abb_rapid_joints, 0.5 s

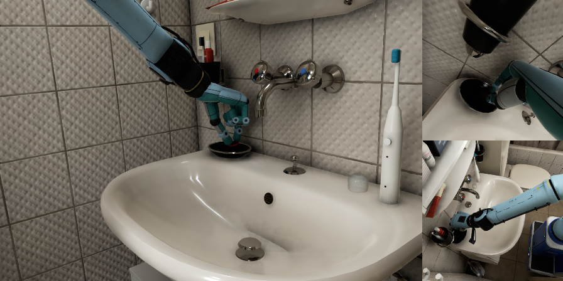R joints -20 9 15 102 -65 19 81, 934 202 48, 19 0 -98, 98 -7 19, 0, tips 18 48 148, 18 72 149, 8 53 80, -12 50 72, -26 48 65. Camera 379 -487 253, 57 79 -23, 80 -59 -6
MoveAbsJ [-20.3,9.5,14.7,101.9,-64.8,19.0,81.0], vmax, fine, tool0;
g_MoveTo 0.0;
Set_thumb [17.7,48.4,147.7];
Set_index [18.5,72.1,148.8];
Set_middle [7.8,52.6,80.3];
Set_ring [-12.1,49.5,71.9];
Set_little [-25.8,48.1,64.9];

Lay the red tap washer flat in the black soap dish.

MoveAbsJ [-20.0,12.0,12.2,101.9,-58.8,19.4,74.8], vmax, fine, tool0;
g_MoveTo 0.2;
Set_thumb [17.9,51.6,146.7];
Set_index [18.5,69.1,147.9];
Set_middle [7.7,52.6,80.4];
Set_ring [-12.2,49.6,72.0];
Set_little [-25.3,48.1,64.9];
